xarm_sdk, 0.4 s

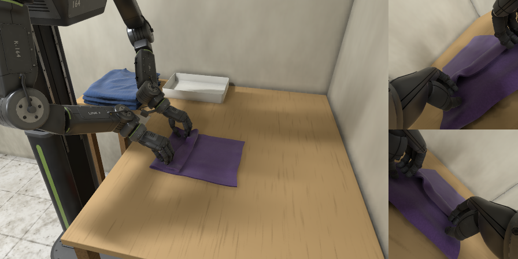R 346 -67 22, 25 1 -97, 97 4 25, 12, tips 12 27 104, 18 52 105, 4 52 105, -11 52 102, -23 54 92. L 361 86 22, 22 -1 -98, -97 6 -22, 13, tips 13 -27 104, 17 -52 105, 3 -52 105, -11 -53 102, -23 -54 92. Base. Camera 610 -766 612, -19 82 -54, 97 23 0
right.set_servo_cartesian([345.9, -67.3, 22.3, 165.7, -0.2, 92.4])
right.set_gripper_position(129)
right.move_thumb(12.3, 26.7, 104.4)
right.move_index(17.8, 51.6, 105.4)
right.move_middle(3.5, 51.5, 105.2)
right.move_ring(-10.8, 51.9, 102.3)
right.move_little(-23.0, 53.7, 91.9)
left.set_servo_cartesian([361.5, 86.3, 21.8, -167.3, 0.0, -93.3])
left.set_gripper_position(135)
left.move_thumb(12.8, -26.7, 104.4)
left.move_index(17.5, -51.9, 105.1)
left.move_middle(3.3, -52.2, 105.1)
left.move_ring(-10.7, -52.6, 102.5)
left.move_little(-23.0, -53.8, 91.5)
base.move(0.0, 0.0, 0.0)

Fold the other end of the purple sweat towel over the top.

right.set_servo_cartesian([345.2, -67.7, 19.9, 164.2, 0.0, 92.4])
right.set_gripper_position(128)
right.move_thumb(12.2, 26.5, 104.5)
right.move_index(17.8, 50.9, 104.6)
right.move_middle(3.7, 52.2, 104.7)
right.move_ring(-10.8, 51.8, 102.3)
right.move_little(-23.0, 53.9, 92.0)
left.set_servo_cartesian([361.2, 85.9, 19.6, -166.0, 0.4, -93.3])
left.set_gripper_position(132)
left.move_thumb(13.0, -26.5, 104.7)
left.move_index(17.5, -52.2, 105.4)
left.move_middle(3.3, -52.3, 105.1)
left.move_ring(-10.8, -53.0, 102.5)
left.move_little(-22.6, -54.3, 91.4)
